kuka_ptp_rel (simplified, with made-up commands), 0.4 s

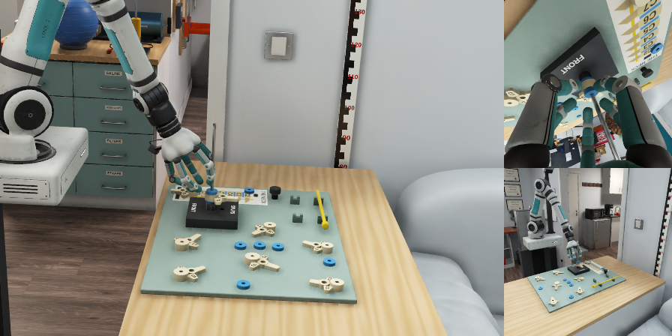R joints -35 12 142 -92 17 123, 453 186 112, 52 0 -86, 86 -1 52, 40, tips 0 -29 147, 26 -9 147, 16 23 147, -16 22 146, -26 -9 146. Torso joints 691. Base. Camera 529 -1547 802, 3 94 -35, 100 -1 6

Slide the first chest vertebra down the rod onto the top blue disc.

PTP_REL {A1 1.36, A2 -2.64, A3 -1.62, A4 39.21, A5 -0.25, A6 -40.02}
GRIP(74.6)
SET_thumb({thumb_x 0.0, thumb_y -13.7, thumb_z -0.1})
SET_index({index_x 13.1, index_y -4.1, index_z -0.1})
SET_middle({middle_x 7.8, middle_y 11.4, middle_z -0.2})
SET_ring({ring_x -7.7, ring_y 11.5, ring_z -0.1})
SET_little({little_x -13.1, little_y -3.8, little_z -0.2})
